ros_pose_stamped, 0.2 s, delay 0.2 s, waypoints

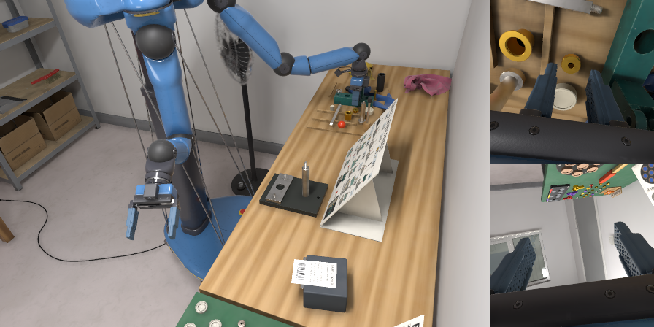R 279 -655 1039, 31 -85 -42, 94 34 0, 94. L 570 444 850, -1 0 -100, -1 100 0, 36. Base. Camera 802 -1102 1717, -37 70 -61, 91 40 -10
right_pose: {position: {x: 0.2793, y: -0.6554, z: 1.0390}, orientation: {x: 0.484, y: 0.691, z: -0.308, w: 0.441}}
right_gripper: {position: 0.0940}
left_pose: {position: {x: 0.5698, y: 0.4437, z: 0.8504}, orientation: {x: 0.004, y: -1.000, z: 0.000, w: 0.003}}
left_gripper: {position: 0.0365}
base: {forward: 0.0000, left: 0.0000, turn_left: 0.000}

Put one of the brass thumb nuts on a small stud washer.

right_pose: {position: {x: 0.2794, y: -0.6561, z: 1.0380}, orientation: {x: 0.484, y: 0.691, z: -0.308, w: 0.440}}
left_pose: {position: {x: 0.5707, y: 0.4419, z: 0.8444}, orientation: {x: -0.001, y: -1.000, z: -0.003, w: 0.008}}
base: {forward: 0.0006, left: -0.0006, turn_left: 0.000}
